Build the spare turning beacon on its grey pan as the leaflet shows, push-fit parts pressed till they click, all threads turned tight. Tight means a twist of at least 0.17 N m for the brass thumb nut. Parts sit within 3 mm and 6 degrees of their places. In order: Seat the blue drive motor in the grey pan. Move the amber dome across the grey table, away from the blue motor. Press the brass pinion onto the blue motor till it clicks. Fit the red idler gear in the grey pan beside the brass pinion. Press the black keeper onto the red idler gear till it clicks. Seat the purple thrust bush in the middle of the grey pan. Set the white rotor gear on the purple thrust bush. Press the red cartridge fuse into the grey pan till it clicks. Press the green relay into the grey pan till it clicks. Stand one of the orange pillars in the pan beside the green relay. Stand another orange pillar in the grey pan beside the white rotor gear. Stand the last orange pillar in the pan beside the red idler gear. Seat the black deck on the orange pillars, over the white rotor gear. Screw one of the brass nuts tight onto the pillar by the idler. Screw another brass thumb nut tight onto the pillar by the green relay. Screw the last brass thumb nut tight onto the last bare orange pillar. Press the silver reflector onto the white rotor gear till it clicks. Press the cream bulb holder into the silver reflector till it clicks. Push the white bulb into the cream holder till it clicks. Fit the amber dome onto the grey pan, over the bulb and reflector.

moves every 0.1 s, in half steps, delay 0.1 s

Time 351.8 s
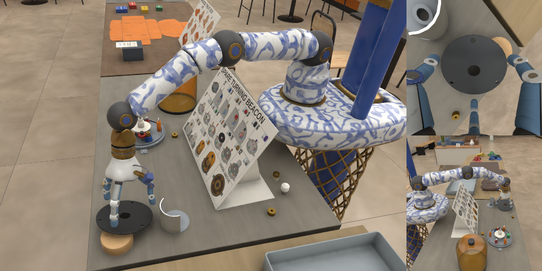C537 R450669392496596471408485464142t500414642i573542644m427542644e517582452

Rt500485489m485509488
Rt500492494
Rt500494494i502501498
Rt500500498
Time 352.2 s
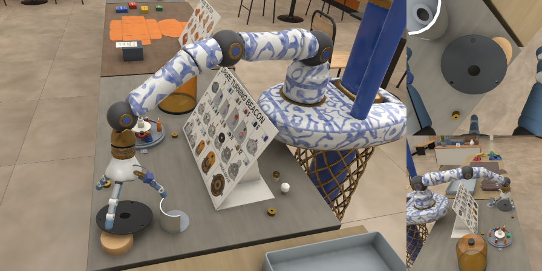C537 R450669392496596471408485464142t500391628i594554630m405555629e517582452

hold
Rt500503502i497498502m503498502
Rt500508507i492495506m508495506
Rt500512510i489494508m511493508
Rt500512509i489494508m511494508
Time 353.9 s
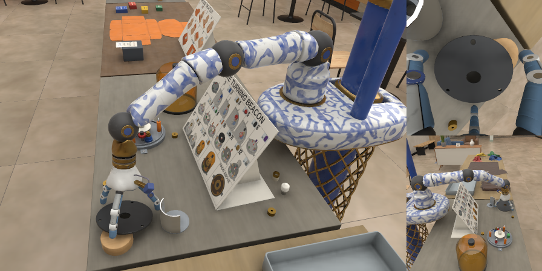C537 R450676390495596471408484463142t500408641i579546641m421546641e518588449

hold
R500500500
hold
hold
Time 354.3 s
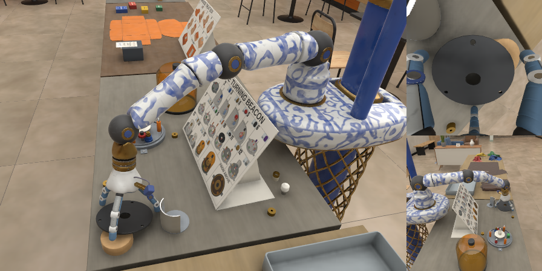C537 R450677389494596471409483462142t500408641i579546641m421546640e518590449

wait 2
R501498503t500506504i496497503m503498503
Rt500512506i491495506m508495506
R501498503t500512505i490494506m509494506
Rt500509502i491495503m510494504
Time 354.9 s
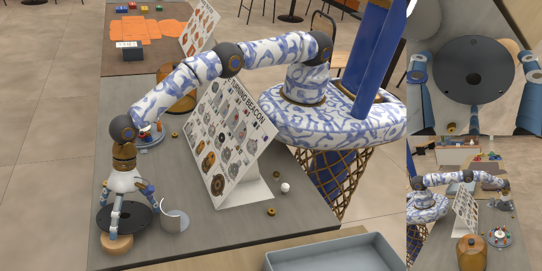C537 R450677390494596471409483462142t500414644i576544643m423544643e518589449

R502498501t500497498i498499500m503498501
Rt500502501i491495503m510494504
Rt500511504i483490506m519489506
Rt500514504i481490506m520489506
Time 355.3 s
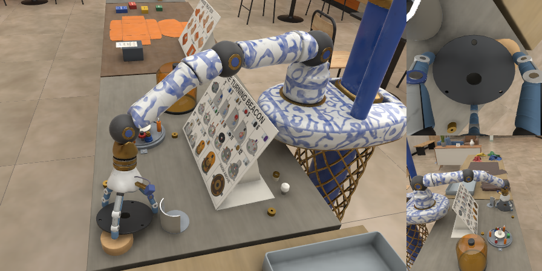C537 R450677390494596471409483462142t500417645i571540645m428541645e518588450

Rt500514504m519490506
hold
Ri483490505m518489506
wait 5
Rt500514504m517489505
hold
hold
R500498500
R500496500
R500492500
R500488500m516488505
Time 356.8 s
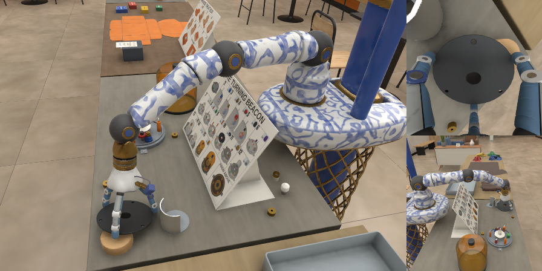C537 R450677390494596471409483462142t500418646i570539646m429540646e518588450

R500486500
R500486500
R499488502t500515504i484489505m516489505
R499492502
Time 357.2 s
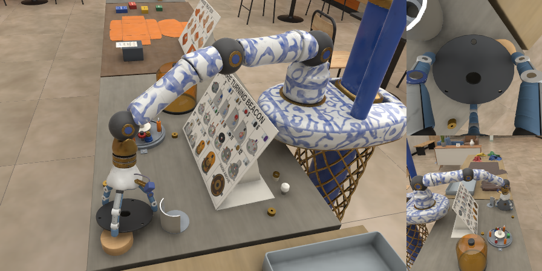C537 R450674390494596471409483462142t500418646i570539646m428539646e518586450

R502496501
hold
hold
hold
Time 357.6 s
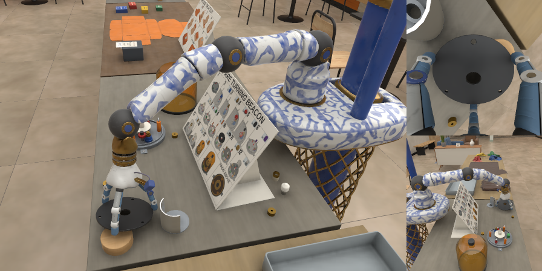C537 R450673390494596471409483462142t500417645i570539646m428539646e518585450

hold
R500498500
Ri485489505
hold
hold
hold
hold
hold
Rt500516505m515489505
hold
hold
hold
hold
Ri486489504m514488504
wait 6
R500490500
R499480502
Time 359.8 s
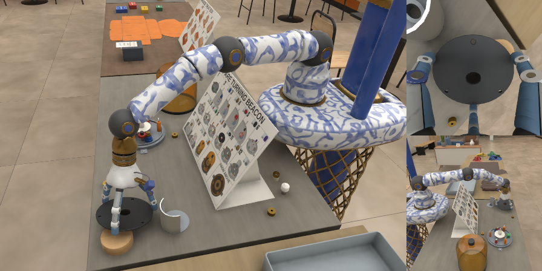C537 R450673390494596471409483462142t500417646i570538647m428539645e518585450

R500466504500498500500
R499454508
R499442521502494501500t500517504i487489504m515489505
R499434536504490501500
